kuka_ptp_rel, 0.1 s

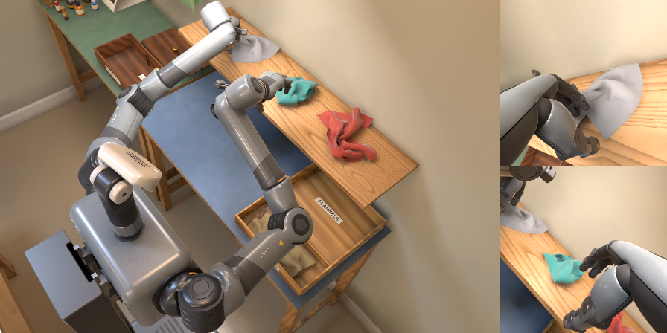R joints 81 14 -42 95 31 -97 56, 583 143 1345, 27 8 -96, 92 28 28, 70, tips 17 4 124, 27 89 125, 6 90 125, -16 90 121. L joints 56 57 -18 79 35 -94 47, 691 453 1277, 8 1 -100, -79 -60 -7, 44, tips 17 -17 124, 26 -77 125, 6 -77 124, -15 -78 121. Torso joints 762. Base. Camera -48 -476 2259, 39 42 -82, 78 -63 5

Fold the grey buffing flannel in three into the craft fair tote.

R: GRIP(69.5)
L: PTP_REL {A1 0.93, A2 -0.99, A3 -0.99, A4 -1.81, A5 -0.82, A6 -0.16, A7 1.36}
L: GRIP(44.2)
